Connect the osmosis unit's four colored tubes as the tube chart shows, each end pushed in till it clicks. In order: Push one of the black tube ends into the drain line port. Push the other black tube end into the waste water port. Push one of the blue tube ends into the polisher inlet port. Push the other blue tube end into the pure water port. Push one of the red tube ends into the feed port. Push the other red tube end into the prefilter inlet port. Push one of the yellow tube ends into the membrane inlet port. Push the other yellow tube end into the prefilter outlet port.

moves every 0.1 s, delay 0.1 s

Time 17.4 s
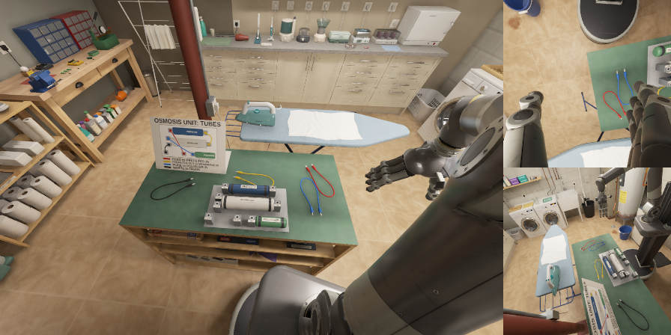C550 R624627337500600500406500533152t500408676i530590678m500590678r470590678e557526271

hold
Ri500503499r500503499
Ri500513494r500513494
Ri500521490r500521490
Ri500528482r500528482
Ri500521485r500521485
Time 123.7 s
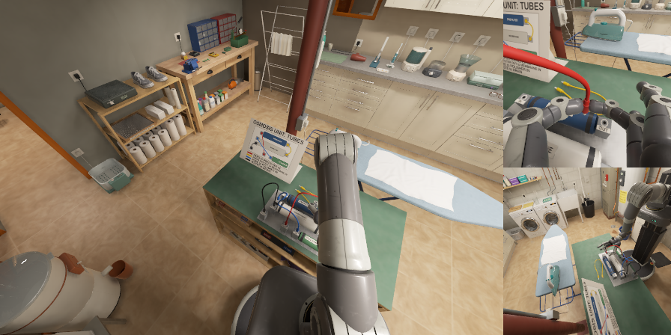C550 R591711368521545587596505474006t500482657i530594676m500512659r470595676e556589340

R488501512501481500500t500516490m500478487e504509502
R488502512501481500500e502508503
R487502512501481499500e500509503
R486502511501481499500e502509502
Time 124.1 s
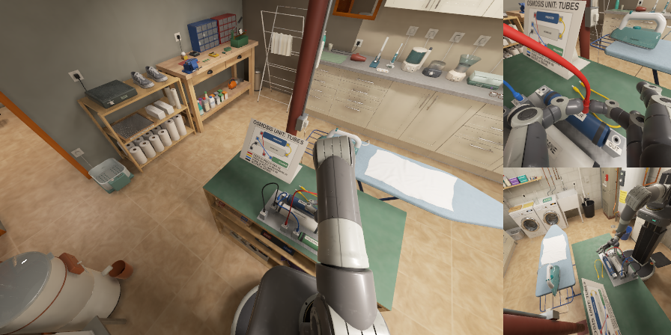C550 R585712373496543590600504502006t500482657i530594676m500512659r470595676e557593341

R486502511501481500500e502510502
R487502512501481500500e499511503
R486502512501482500500e497511503
R484503512501482500500e496511503
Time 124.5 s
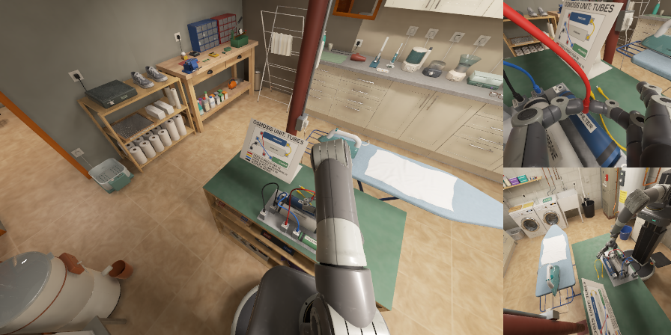C550 R579713379471542586595503531006t500482657i530594676m500512659r470595676e557597342

R483502512502481500500e497512503
R483503513502481500500
R481504515501482500500
R479504516501482500500
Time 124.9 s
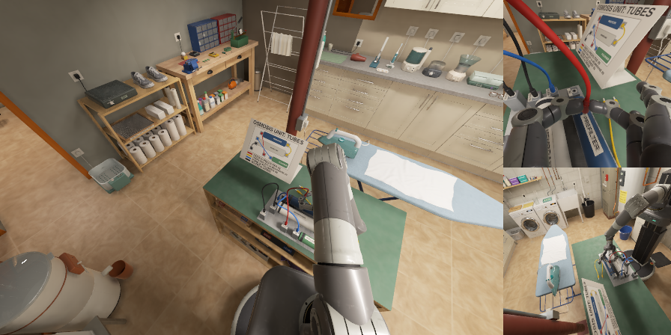C550 R570715384448540575582501557006t500482657i530594676m500512659r470595676e556603343

R476504518502483500500
R475505519501485500500e486514503
R474506520501489500500
R475507519500493500500
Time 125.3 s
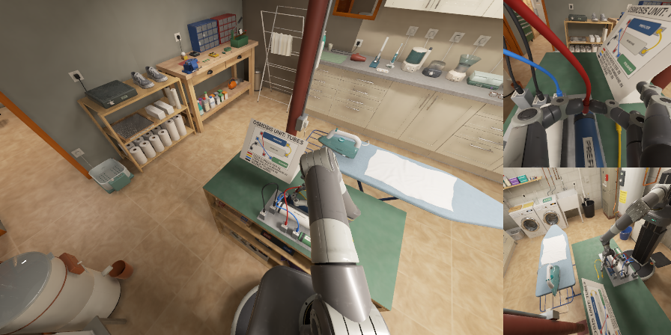C550 R559717392430539561566500575006t500482657i530594676m500512659r470595676e552608344

R479507517500497500500
R485506513
R491503506
hold
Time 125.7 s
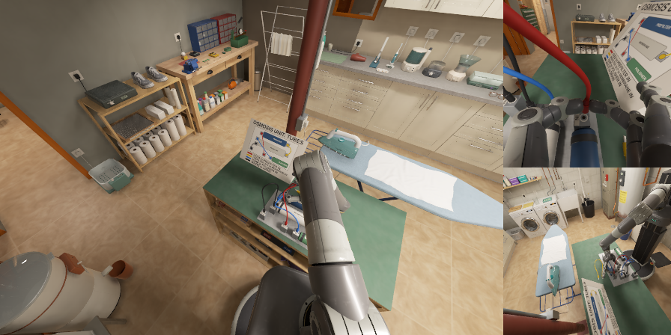C550 R551720398428538557562500578006t500482657i530594676m500512659r470595676e547612345

hold
R501500500
hold
Rt500516489m500478488
R500503500
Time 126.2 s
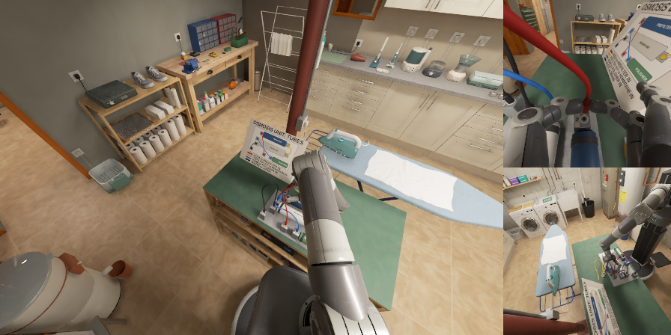C550 R551720398428538558562500578006t500482657i530594676m500512659r470595676e547612345

R501508500e497508500
R501510500
R500508500
R500505500
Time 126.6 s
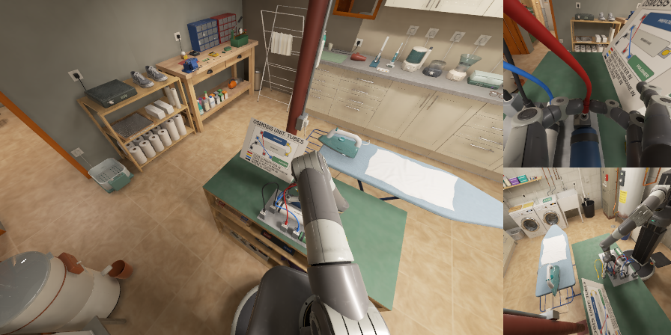C550 R551721398428539558563500578006t500483657i530594676m500512659r470595676e547613345

R500505500
R500504500
R500504500
R500504499
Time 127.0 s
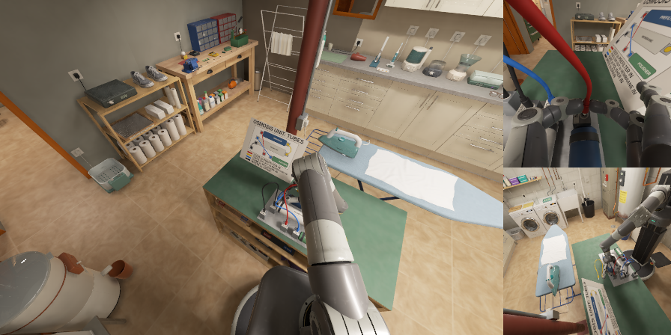C550 R551724398428538558562500578006t500483657i530594676m500512659r470595676e547615345

R500504499
R499504499
hold
hold
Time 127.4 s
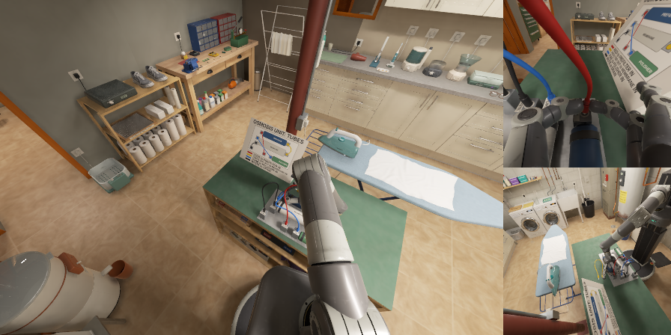C550 R551725398428538558563500578006t500483657i530594676m500512659r470595676e548616345

hold
R500504499
R500506499
R500508500
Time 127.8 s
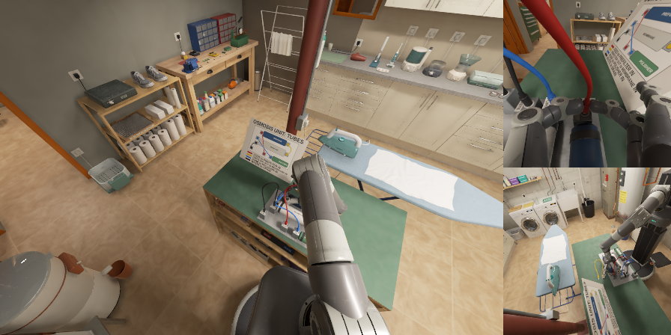C549 R551726398428538558563500578006t500483657i530594676m500512659r470595676e548616345

R500509500
R500511499
R500512499t500514492m500476485
hold
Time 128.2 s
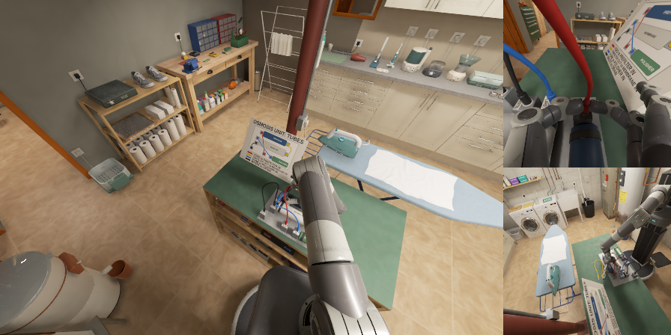C549 R551727399428538558562499578006t500483656i530594676m500512659r470595676e548618346

hold
hold
hold
hold
R501503499t500508496m500487493
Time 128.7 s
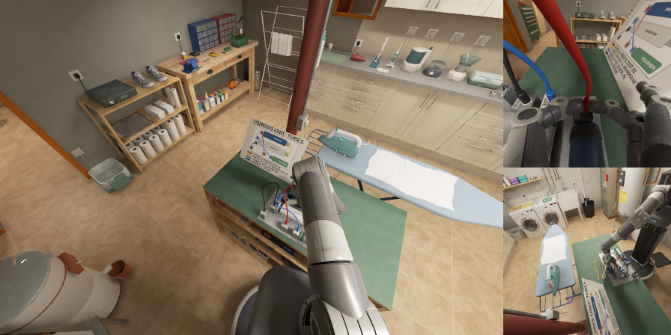C549 R551728399428539558562500578006t500483657i530594676m500512658r470595676e548619346

R502500499t500501500m500499500
R505498496499500500500t500499500m500501500
R510495492499500499500t500498500m500502500
R517491488498500497500t500496499m500503499e499492500
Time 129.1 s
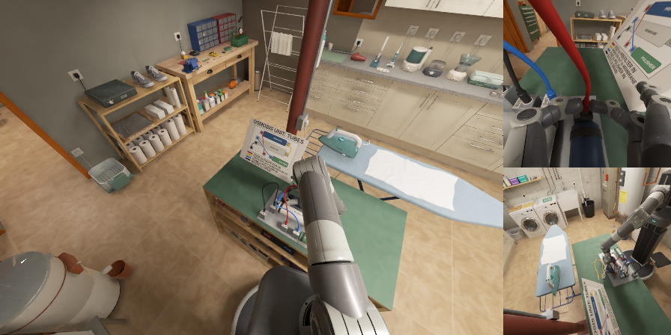C550 R551727397428539557563500578009t500481658i530594676m500513660r470595676e548617345

R521487486496499495500t500493500i500509496m500508500r500508496
R522484486494498492500t500495500i500517491m500508501r500517491
R523483488493495489500i500517491r500523486
R519484494493490489500i500516489r500519487
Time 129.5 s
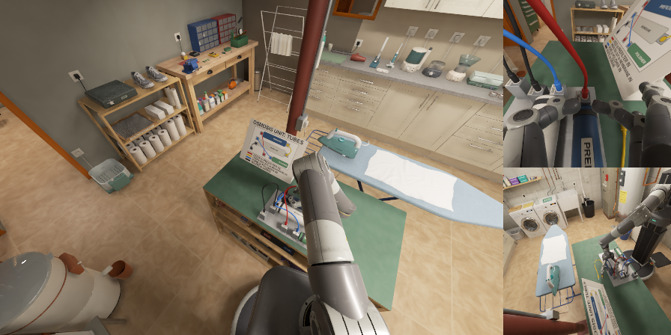C550 R560724392431548554562500579019t500476657i530602673m500519659r470602673e547613345

R512488501495484490500i500514489e488499499
R506493508497478490500t500500501i500512491r500508493e492508500
R501496513499473491500t500500501i500508493r500505495e498514501
R499497516501471492500i500504497m500501500r500504496e502515501
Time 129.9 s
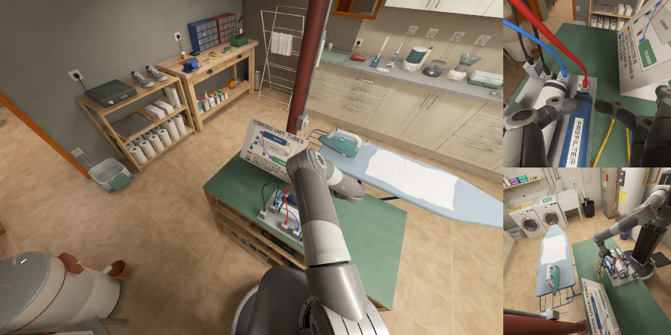C550 R566717391430563534542497591023t500475657i530620661m500522660r470620661e542610345

R499500517502471492500e504519501
R499503518503471492500i500501499
R499505519504471492500
R501506522506471492500
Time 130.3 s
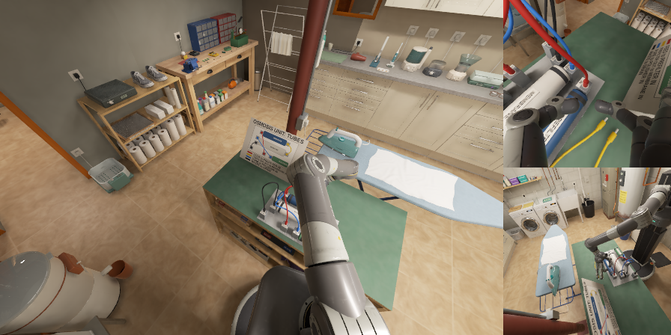C550 R566717398430571504497492600024t500475658i530624657m500522660r470624657e545618345

R504508523508471491500
R507510523509471491500
R509511522510471490500
R511511519512472490500
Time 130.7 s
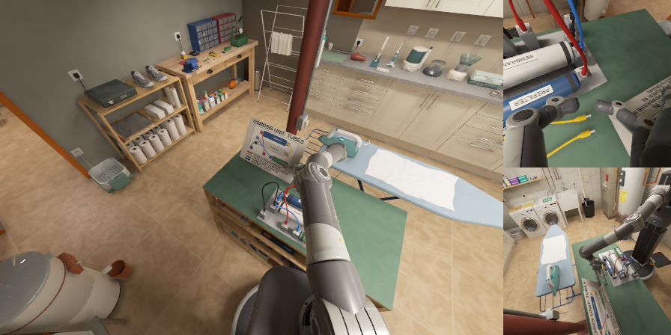C550 R568721407444580482452486587024t500475658i530624657m500523660r470624657e554629345

R511509517513472490500
R512508514514472490500
R513508510515473490500
R512506507515475491500e454503502
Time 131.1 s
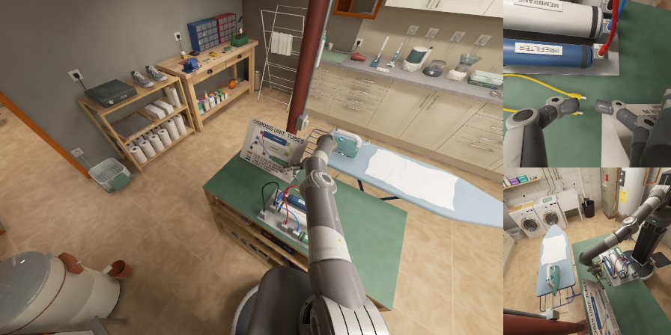C550 R574726413466591476418483554024t500475658i530624657m500523660r470624657e557636343

R511504505515476492500
R510504503514477493500
R509504501513479494500
R509505500512482495500
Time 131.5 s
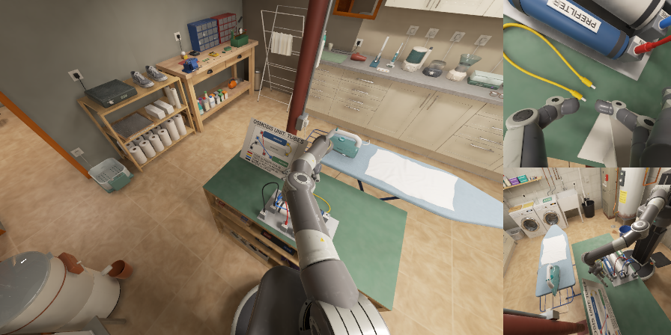C550 R579729416482597486403485521024t500475658i530624657m500523660r470624657e539638343

R507507500511485497500
R506512500509488498500
R505514500506491498500
R502509499503495499500
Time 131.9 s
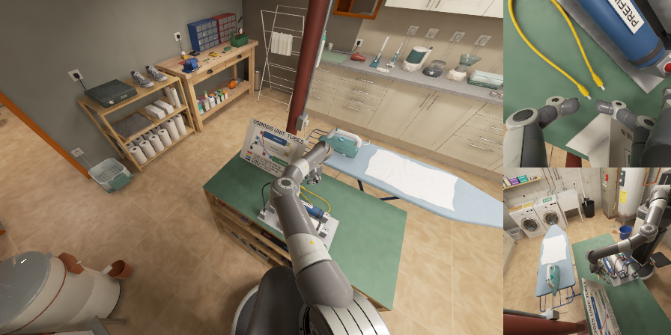C550 R582733416490599500401490490024t500475658i530624657m500523660r470624657e529643341

R500503500
Re499505498
hold
hold
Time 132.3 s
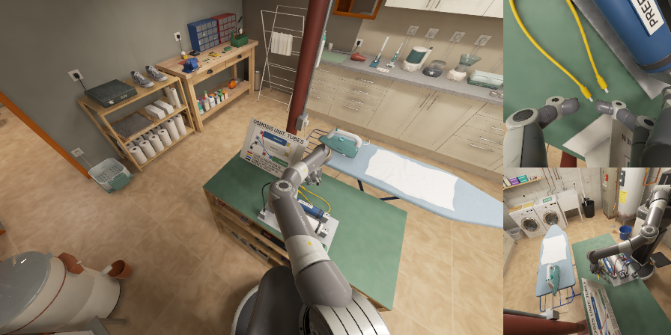C550 R583735416491600502401491485024t500475658i530624657m500523660r470624657e528646340

R500510500t500497500m500503500
R500519499
R500520499
R500516500
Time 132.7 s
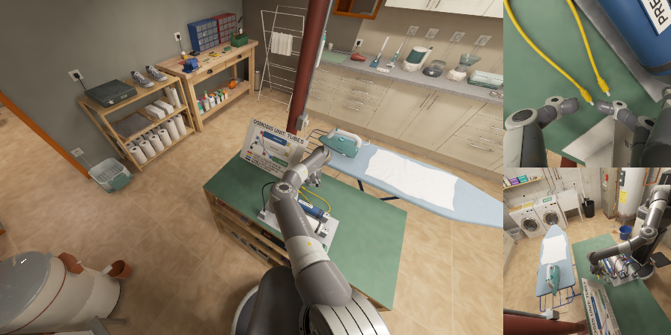C550 R583739416491600502401491486027t500474658i530624657m500524660r470624657e529648339

R500513500
R500510500
R500506500
R500504500
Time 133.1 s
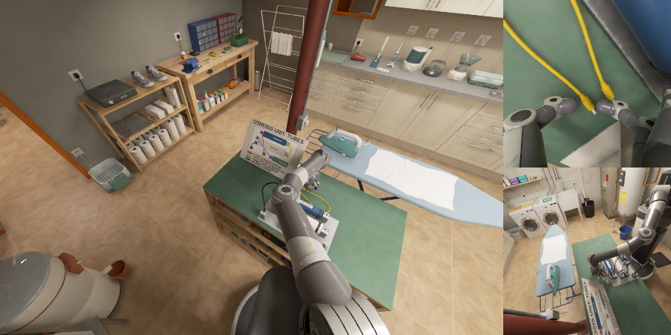C550 R583745416491600502401491486029t500473658i530624657m500525660r470624657e531651339

hold
hold
hold
Rt500505500m500496500
Rt500506500m500495500
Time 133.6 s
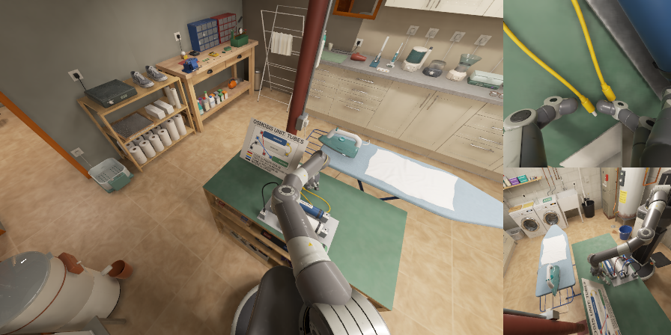C550 R583746416491600502401491486029t500473658i530624657m500525660r470624657e531652339

Rt500506500
Rm500495500
Rt500503500m500495500
Rm500495500
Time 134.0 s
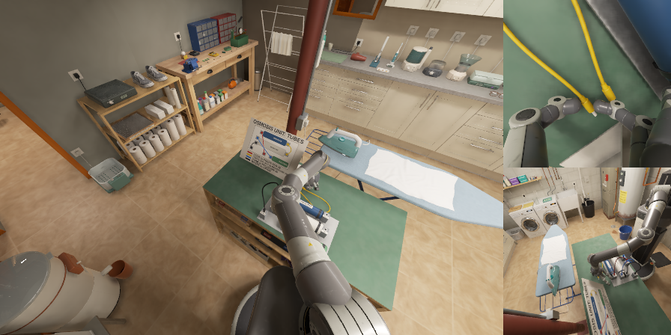C550 R583746416491600502401491486018t500478658i530624657m500520660r470624657e531652339

Rt500503500m500495500
Rt500499500m500499500
Rt500503497i500497503m500493496r500499502
Rt500508495i500494505m500487492r500496504
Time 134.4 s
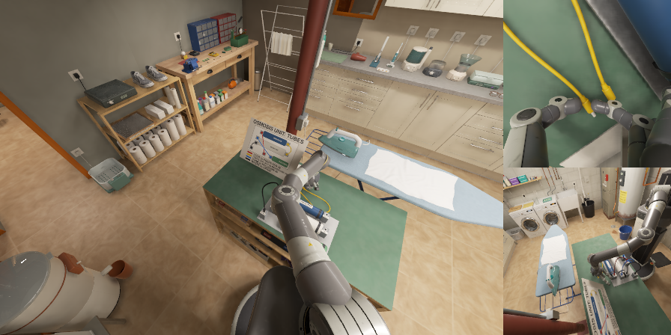C550 R583746416491600502401491486014t500479658i530624657m500517660r470624657e531652339

Rt500511493i500493506m500483489r500493506
Ri500492506m500486492r500493506
Rt500509496i500492506m500486493r500492506
Rt500505499i500492506m500492497r500492506
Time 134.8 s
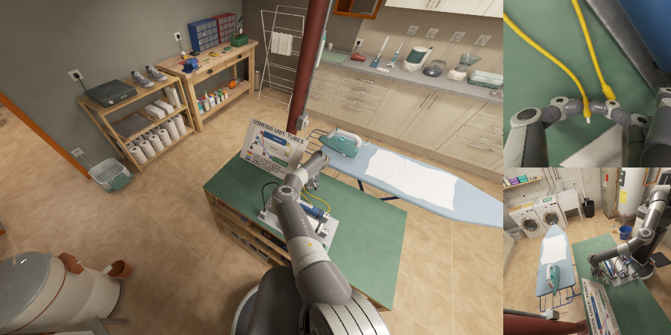C550 R583746416491600502401491486007t500483656i530616663m500513658r470618662e531652339

Ri500492505r500492506
R500499500t500507497i500492505m500488493r500492505
R500492500t500509495i500492505m500485491r500492505
R501482500499500499500t500510494i500492505m500482489r500492505
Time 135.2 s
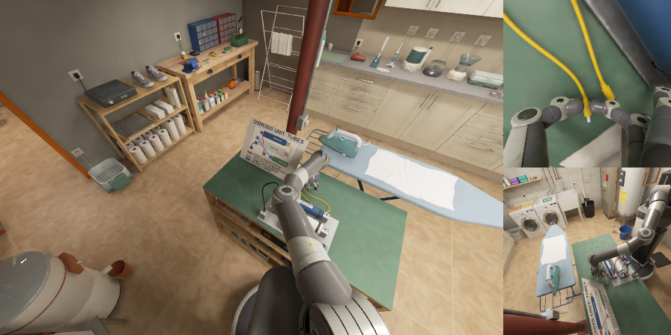C550 R583746416490599502401491486006t500483656i530610667m500513659r470609669e531651339

R500472500497500499500t500507496i500492505m500487492r500492505
R500465501495502499500t500505498i500492505m500491495r500492504
R501458501493504500500i500491504m500490495r500495502e508476508
R501452502491506500500t500507497i500493503m500488493e514472509
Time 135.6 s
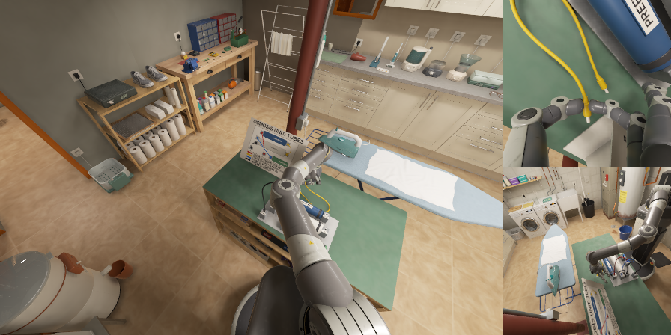C550 R583733416491600497401491488006t500483657i530601674m500512659r470599675e530645341

R502449502491509501500t500509495m500485491r500497501e517467508
R502447503493511502500t500511494i500498501m500483489r500497501
R503446503494513502500t500512493m500480487
R503446502494514503500t500513492m500478485
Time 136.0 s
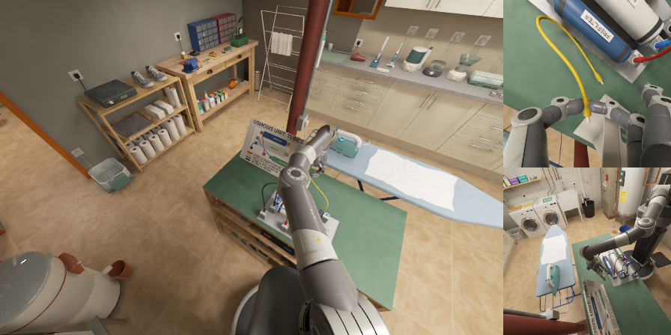C550 R583710417488599488401489504006t500483657i530595676m500512659r470596676e535631344

R503446502495515504500
R504446501495515504500t500515492m500476485
R506447499495516504500
R507449497496517504500e523470498
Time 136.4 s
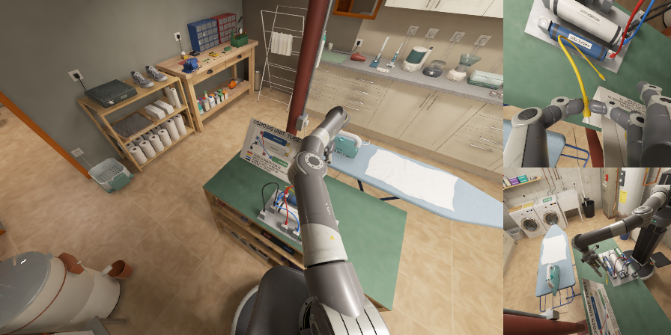C550 R585686417481597484405485527005t500483657i530594676m500512659r470595676e544615345

R509454494495518504500e521475495
R510460491495518505500
R512468487495517506500
R515475483494517506500
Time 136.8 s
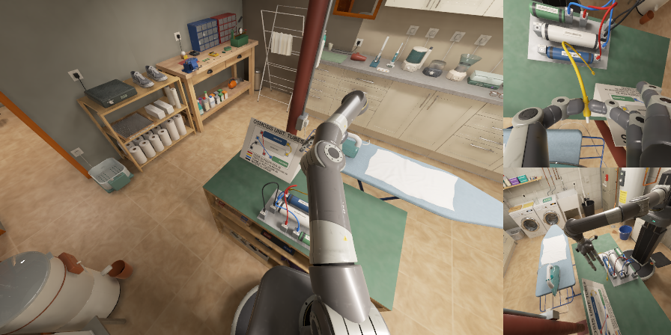C550 R589667414470594485417482553005t500484657i530594676m500512660r470595676e552602343

R517485479494516507500
R517492476494516507500
R517499474493516507500t500514492m500478485r500499501
R515504474493516507500m500477485
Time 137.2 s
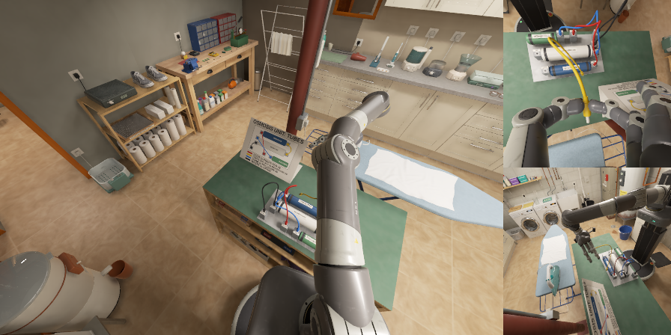C550 R596661405458590486435481574005t500484657i530594676m500512660r470595676e558594341

R515507473494516508500t500511494i500498501m500481488r500498501
R513509473494515508500t500508496i500496502m500486492r500496502
R511509474494516507500t500507497i500497501m500489493r500498501
R509510476495516507500i500499500
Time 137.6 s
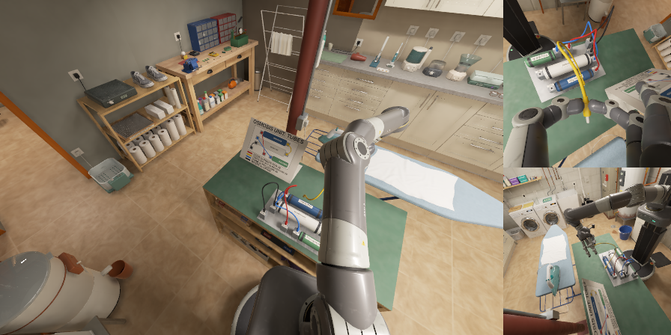C550 R601664393445583490457482589005t500483658i530592677m500512660r470592677e563590339

R507510477496516508500i500502499r500502499
R507510477496516508500
R506509478496516508500
R504509479497516508500
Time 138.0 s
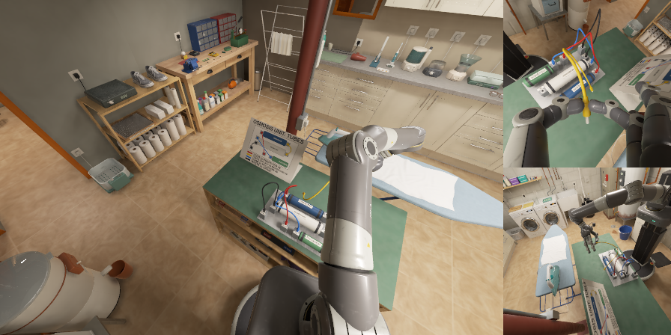C550 R604668383434575501483484597005t500483658i530593677m500512660r470593677e566587338

R504508480498516508500
R503507480498516508500
R502507481499516508500
R501507481499517508500
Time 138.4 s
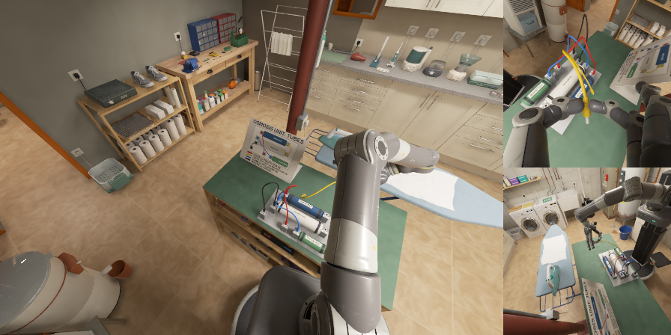C550 R606672375428567517510487599005t500483658i530593677m500512660r470594677e570584336

R501506482499516508500
R501506482500516508500
R500506482501516508500
R500506483501517507500
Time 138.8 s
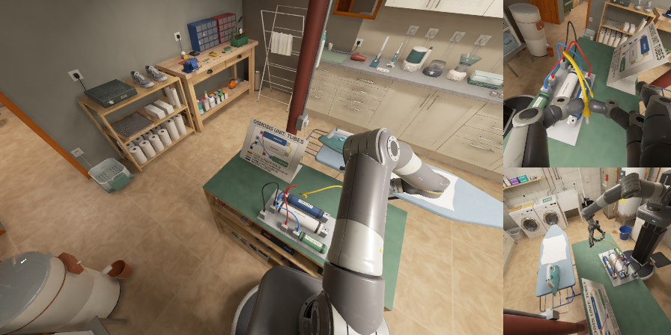C550 R606674367427558535537490593005t500483658i530593677m500512660r470594677e574581333

R500506483501517507500
R499506483502516508500e510497495
R500506484503516507500
R499506484503516507500t500508496i500501500m500487493
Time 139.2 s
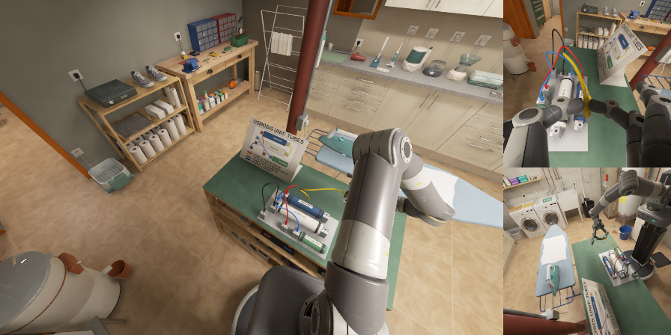C550 R606677360433549556560493580005t500483658i530593677m500512660r470594677e578579331

R498505484503517507500t500507496m500489493
R498506484504517506500
R498506484505517506500e515500493
R498506484505517506500m500487492
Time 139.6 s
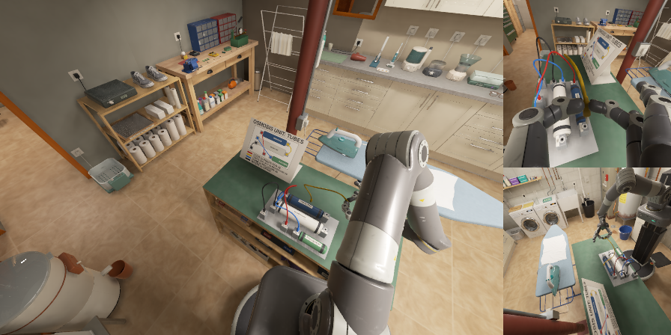C550 R605679354446539574579495561005t500483658i530594677m500512660r470594677e584577327

R498506485504516505500t500509495m500485491r500501499
R498506485505515505500i500499500m500486491r500499500
R498506487505514504500t500508496m500487493
R498507488504513504500r500501500
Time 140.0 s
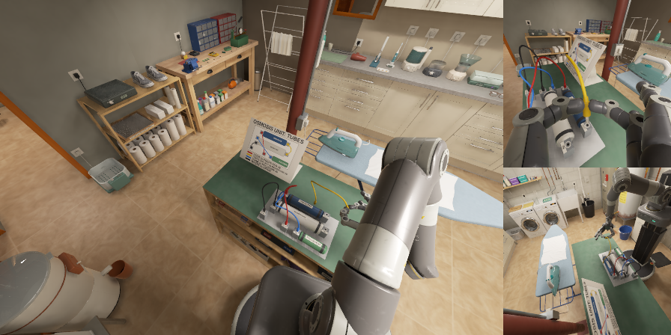C550 R605682347463529588592498539005t500483658i530594677m500512660r470594677e592577323

R498508490504511503500t500507496m500488493r500501500
R498508492503509502500i500501500m500489493e517511493
R499505495502505501500m500487492e509507498
Rm500488493
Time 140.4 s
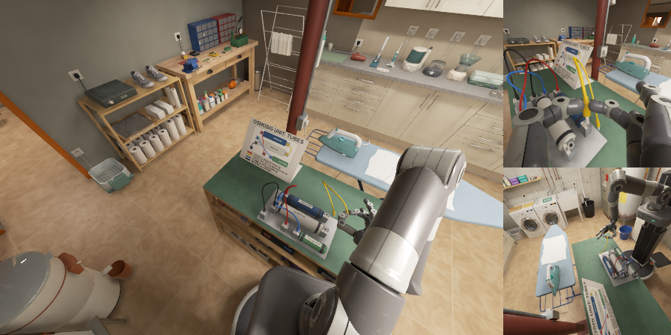C550 R604685344477523595597500524005t500483658i530594677m500512660r470595676e601581319

Rm500489493
hold
hold
hold
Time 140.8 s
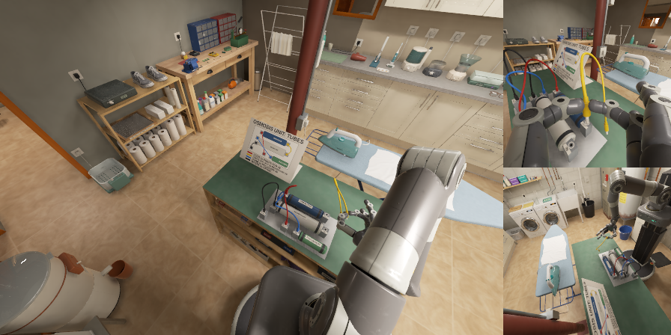C550 R604685343477523595597500524005t500483658i530594677m500512660r470594676e601581319

hold
hold
R500500500500501500500
hold
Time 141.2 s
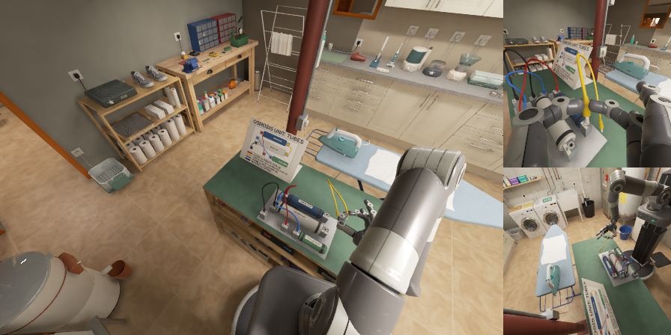C550 R604685343477523595597500523005t500483658i530594677m500512660r470594676e601581319

hold
hold
hold
hold
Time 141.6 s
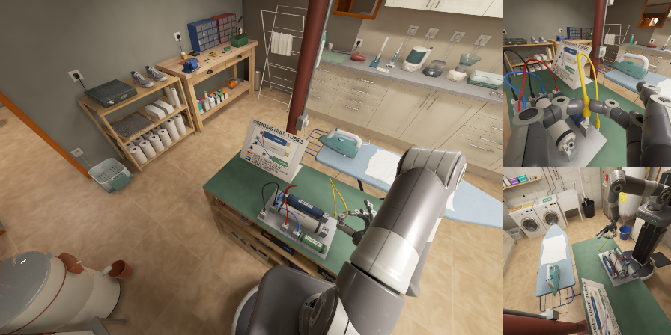C550 R604685343478523595597500523005t500483658i530594677m500512660r470594676e601581318

hold
hold
hold
hold
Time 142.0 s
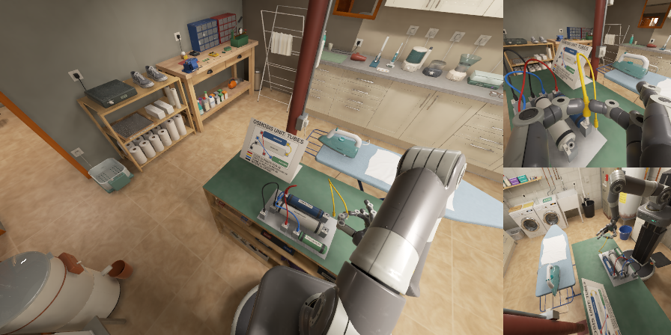C550 R604685343478523595597500523005t500483658i530594677m500512660r470594676e601581318

hold
hold
hold
hold
